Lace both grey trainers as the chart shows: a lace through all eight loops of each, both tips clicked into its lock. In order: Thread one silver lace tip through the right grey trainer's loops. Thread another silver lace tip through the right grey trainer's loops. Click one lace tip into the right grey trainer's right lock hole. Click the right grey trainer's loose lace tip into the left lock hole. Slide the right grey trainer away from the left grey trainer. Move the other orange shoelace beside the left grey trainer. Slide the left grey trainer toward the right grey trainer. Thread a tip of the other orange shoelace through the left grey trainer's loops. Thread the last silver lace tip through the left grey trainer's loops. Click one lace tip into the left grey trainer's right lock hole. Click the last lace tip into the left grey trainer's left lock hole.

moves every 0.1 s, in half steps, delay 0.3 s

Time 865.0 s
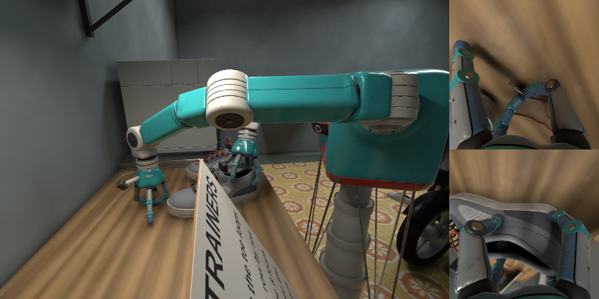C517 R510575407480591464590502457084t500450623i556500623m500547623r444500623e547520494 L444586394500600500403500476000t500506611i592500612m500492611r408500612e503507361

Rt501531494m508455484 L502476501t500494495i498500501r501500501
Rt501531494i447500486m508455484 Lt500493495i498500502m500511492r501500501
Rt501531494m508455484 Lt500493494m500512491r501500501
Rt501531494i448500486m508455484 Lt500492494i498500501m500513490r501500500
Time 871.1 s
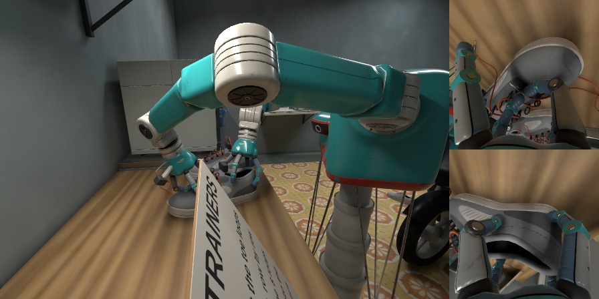C517 R511575407481591463590502457083t500451623i556500623m500547623r444500623e547520494 L478571391536591519416541465011t500513611i594500610m500488611r411500615e509494337

Rt501530494m509454484 Lr497500497
Rt501530494m509454484 Lr497500497
Rt501530494m509454484 Lr498500498
Rt501530494m509454484
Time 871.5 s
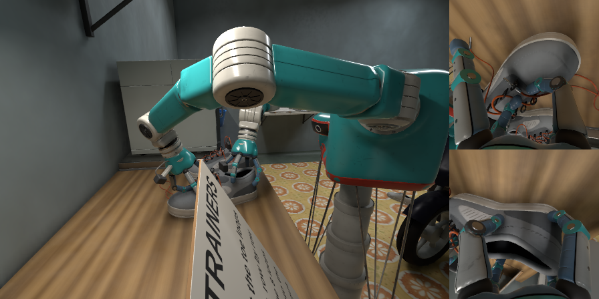C517 R511575407481591463590502457083t500451623i556500623m500547623r444500623e547520494 L477571393536591519416541465014t500513611i595500609m500487611r408500612e508495339

Rt501530494m509454484
Rt501530494m509454484 Lr496500497
Rt501530494m509454484 Lt500495500m500505500r494500494
Rt501530494m509454484
Rt501530494m509454484 Lt500495500m500506500
Rt501530494m510454484 Lt500495500m500506500
Rt501530494m510454484 Lt500495500m500506500
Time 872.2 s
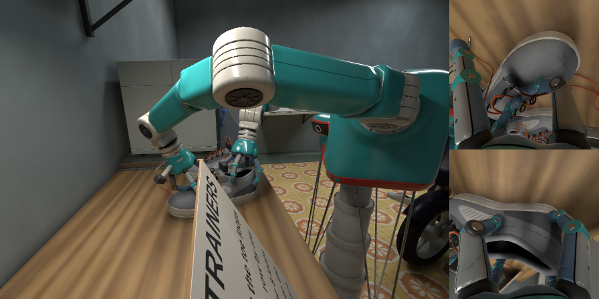C517 R511575407481591463590502457083t500451623i556500623m500547623r444500623e547520494 L477571393536591519416541465011t500512611i595500609m500487612r408500612e508495339

Rt501530494m510454484 Lt500495500m500507501
Rt501530494m510454484 Lt500494499m500508500
Rt501530494m510454484 Lt500492493i500500499m500512490r497500497
Rt501530494m510454484 Lt500484485i498500502m500522478r499500500
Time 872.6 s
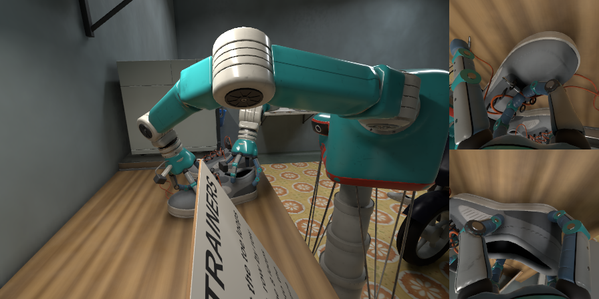C517 R510575407481591463590502457083t500451623i556500623m500547623r444500623e547520494 L477571393536591519416541465000t500506613i595500609m500493613r407500612e508495339

Rt501530494m510454484 Lt500478478i496500504m500529467r502500502
Rt501530494m510454484r537500495 Lt500482482i495500504m500526472r504500503
Rt501530494m510454484 L503496499i494500504m500526473r505500504
Rt501530494m510454484 L504496495i495500504r505500504
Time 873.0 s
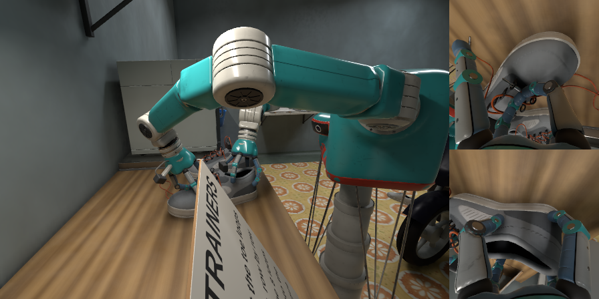C517 R510575407481591463590502457083t500451623i556500623m500547623r444500623e547520494 L477571393536591519416541465000t500503611i593500611m500497612r408500612e508495339

Rt501530494m510454484 L503496491i494500504r505500503
Rt501530494m510454484 L506496489i495500503m500527472r503500502
Rt501530494m510454484 L506496489i497500502r502500501
Rt501530494m510454484 L505496491t500482482i497500501m500527471r503500502
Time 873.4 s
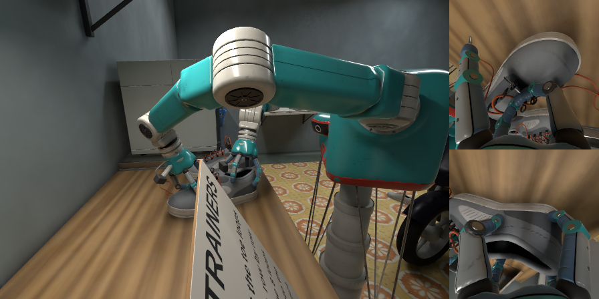C517 R510575407481591463590502457083t500451623i556500623m500547623r444500623e547520494 L477571392536591519416541465000t500503611i587500616m500496612r413500616e508495338

Rt501530494m510454484 Li497500501
Rt501530494i449500487m510454484 Lr503500502
Rt501530494m510454484 Li496500502
Rt501530494i448500486m510454484 Li495500502
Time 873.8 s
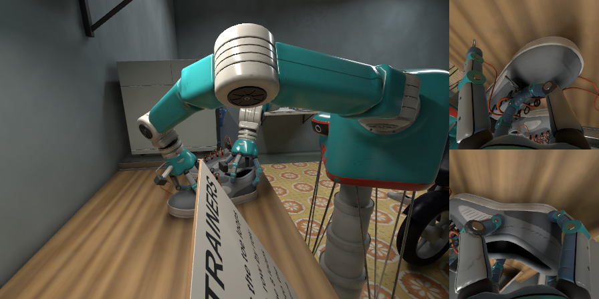C517 R510575407481591463590502457083t500451623i556500623m500547623r444500623e547520494 L478570391536591519416541465000t500503611i583500619m500496612r416500618e509494337

Rt501530494m510454484 Lr500500499
Rt501530494m510454484
Rt501530494m510454484 Lt500483483i501500500m500526473r498500499
Rt501530494m510454484r536500495 L502498501502504501500t500491490i507500497m500516484r493500496
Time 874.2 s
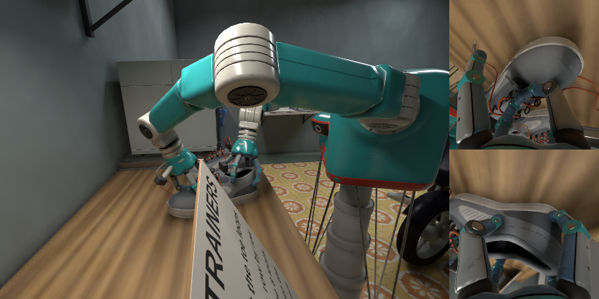C517 R510575407481591463591502458083t500451623i556500623m500547623r444500623e547520494 L478570391536591519416541465000t500503611i577500621m500496612r419500620e509494336

Rt501530494m510454484 L499494502t500504497i513500493m500500495r489500492
Rt501530494m510454484 L494484500496502499500t500510500i515500491m500491499
Rt501530494i447500485m510454484 L495480492t500510501i512500491m500489500r491500493
Rt501530494i448500486m510454484 L505486474511500504500t500508500i509500493m500490501r494500495
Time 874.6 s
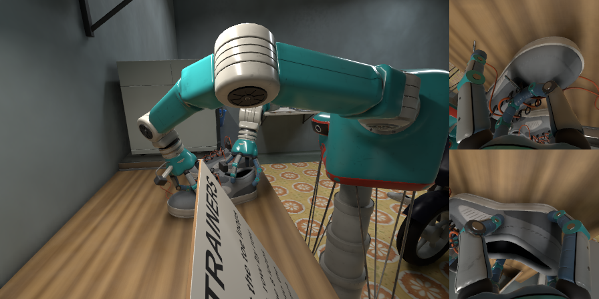C517 R510575407480591463590502457083t500451623i556500623m500547623r444500623e547520494 L478570391536591519415541467000t500504611i582500619m500496611r413500616e509495337

Rt501530494m510454484 L516500468522500510500t500502500m500496501r496500497
Rt501530494m510454484 L516512480520500509500
Rt501530494i449500487m510454484 L511516500513500505500m500501500
Rt501530494m510454484 L504510506508500503500t500499500
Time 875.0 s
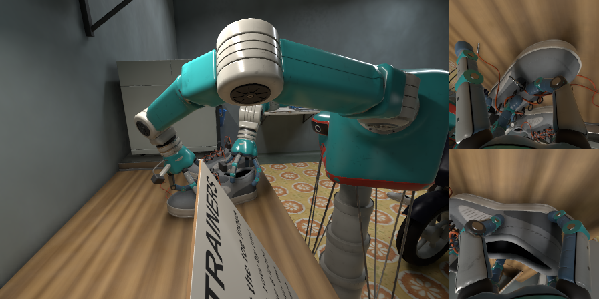C517 R510575407480591463590502457083t500451623i556500623m500547623r444500623e547520494 L478568387535591522414541468015t500515611i593500611m500486611r405500609e510494334

Rt501530494i448500486m510454484 Le499496504
Rt501530494m510454484
Rt501530494i449500487m510454484 L502496501
Rt501530494i448500486m510454484
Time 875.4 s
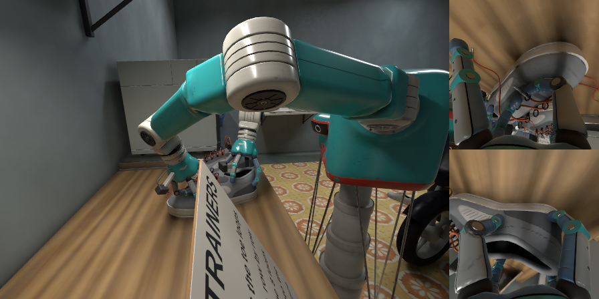C517 R510575407480591463590502457083t500451623i556500623m500547623r444500623e547520494 L479571387531590530413540472014t500513611i596500609m500486611r403500608e513495327

Rt501530494m510454484
Rt501530494m510454484
Rt501530494m510454484 L499496502
Rt501530494m510454484 Lt500495500m500505500
Rt501530494i449500486m510454484
Rt501530494m510454484 L502498501t500495500m500505500
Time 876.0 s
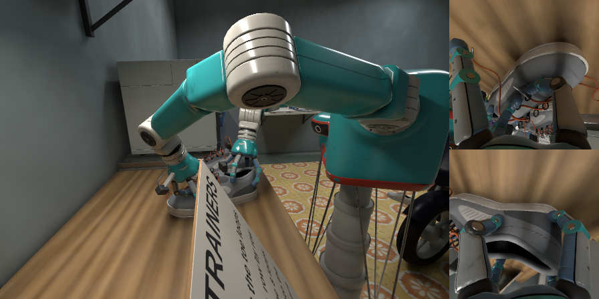C517 R510575407480591463590502457083t500451623i556500623m500547623r444500623e547520494 L479571387531590530413540472013t500513611i596500609m500486611r404500608e513494327

Rt501530494i448501486m510454484 Lt500501500m500505500
Rt501530494m510454484 Lm500505500
Rt501530494m510454484 Lt500497498m500503497
Rt501530494m510454484 Lt500489493i498500501m500513489r502500502
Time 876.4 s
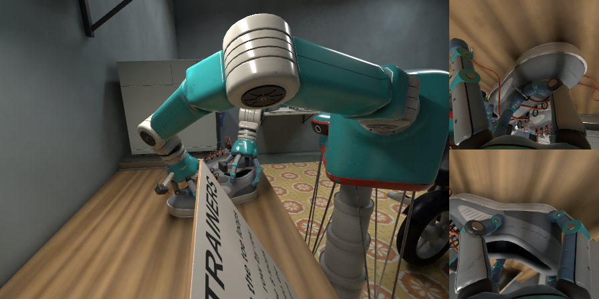C517 R510575407480591463590502457083t500451623i556500623m500547623r444500623e547520494 L479571387531590530413540472006t500509612i596500609m500490611r404500608e513494328

Rt501530494m510454484 Lt500483487i496500504m500520480r505500504
Rt501530494m510454484 Lt500487489i495500504m500518483r507500505
Rt501530494m510454484r536501495 Lt500491493i495500504m500513489r505500504
Rt501530494m510454484r536501495 Lt500493495i495500504m500511492r505500504
